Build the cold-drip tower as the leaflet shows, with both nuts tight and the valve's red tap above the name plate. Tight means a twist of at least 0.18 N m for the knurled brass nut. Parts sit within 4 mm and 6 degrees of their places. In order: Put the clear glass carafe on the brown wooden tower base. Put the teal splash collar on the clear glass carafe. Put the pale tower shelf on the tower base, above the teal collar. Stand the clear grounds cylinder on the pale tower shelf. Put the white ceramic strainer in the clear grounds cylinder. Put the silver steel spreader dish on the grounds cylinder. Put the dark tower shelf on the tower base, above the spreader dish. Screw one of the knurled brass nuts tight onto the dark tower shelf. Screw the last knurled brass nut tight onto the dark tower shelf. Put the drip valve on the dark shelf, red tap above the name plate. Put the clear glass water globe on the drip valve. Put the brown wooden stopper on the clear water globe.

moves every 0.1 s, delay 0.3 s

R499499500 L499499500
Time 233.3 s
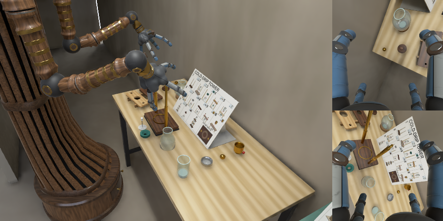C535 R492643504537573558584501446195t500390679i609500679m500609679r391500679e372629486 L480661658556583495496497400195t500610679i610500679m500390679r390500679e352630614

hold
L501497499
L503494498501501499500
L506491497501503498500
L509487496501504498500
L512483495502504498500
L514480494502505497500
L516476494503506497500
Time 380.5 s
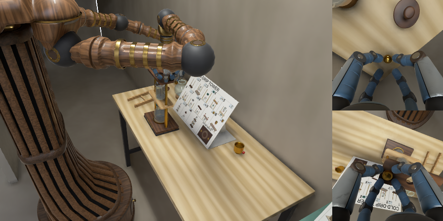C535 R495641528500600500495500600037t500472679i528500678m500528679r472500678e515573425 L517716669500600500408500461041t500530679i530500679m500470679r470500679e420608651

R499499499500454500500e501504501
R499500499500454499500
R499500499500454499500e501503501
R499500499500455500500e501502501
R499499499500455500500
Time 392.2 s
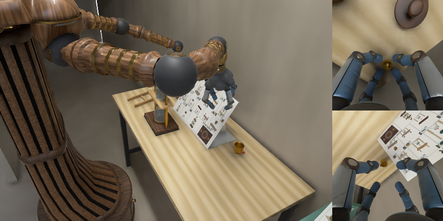C535 R560654486517598510587480545067t500456679i544500679m500543679r457500679e498566387 L517725669500600501408500461041t500530679i531499679m500470679r470500679e422614648

R529543495497476501500e514525530
R525545498499475498500e510530525
R522548501499475498500e507533525 Li501500501m500499501
R521548504500476498500e507532528
R519546504500478498500e506531529
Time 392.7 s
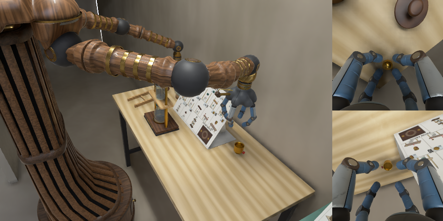C535 R579676480498600501562500578067t500456679i544500679m500543679r457500679e508578405 L517725669500600500408500461042t500531679i531500679m501469679r470500679e423613647

R515541503499482497500e505528528
R510534502499487497500e502523522 L498503499m500500501
R504524502500493498500
R500516501
R499507501 Li501500501
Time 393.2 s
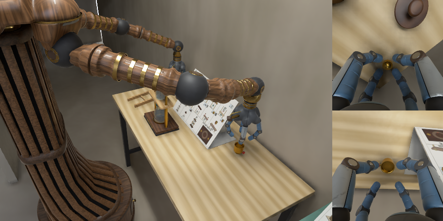C535 R589701481499600500527500596067t500456679i544500679m500543679r457500679e512594419 L517725669500600500408500461042t500531679i530500679m500469679r470500679e422614648

hold
Lm499499500
Lt500500501
hold
hold
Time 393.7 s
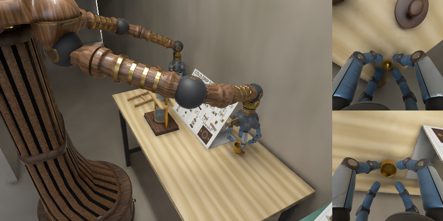C535 R590707482500600501523499597067t500456679i544500679m500543679r457500679e512600422 L517725669500600500408500461041t500531679i530500679m500470679r470500679e422613648

R499499501 Lt500501500i501501500
R499499502 Lt500501500
hold
Lm499500500
hold
hold
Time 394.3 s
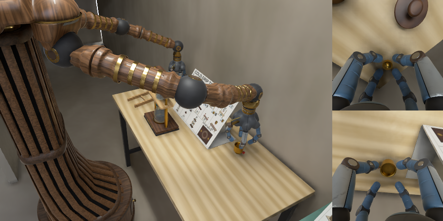C535 R590707482500600501523499597067t500456679i544500679m500543679r457500679e512600422 L517725669500600500408500461041t500530679i530500679m500469679r470500679e422614648

Lt500494500i495501500m500505500r506500500
Lt500489500i489500500m500511500r511500500
L498500499t500488500i488500500m500512500r512500500
L498494499t500497498i495500498m500505498r505500498
L498485498500500499500t500493496i490500495m500510495r511500495
L497474495501499498500t500490495i485500492m500515492r515500492e492485512
L495469489502498496500i486500493m500514493r514500493e483482517
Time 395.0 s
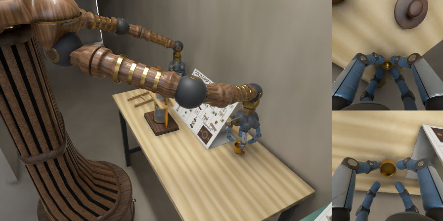C535 R590707482500600501523499597067t500456679i544500679m500543679r457500679e512600422 L517725669500600500408500461024t500521679i523500679m500477679r478500679e422613648

L492470483502497492500t500491496e473483522
L490472479503495490500
L489470476504494488500
L489467472504495487500
L487464468504494486500
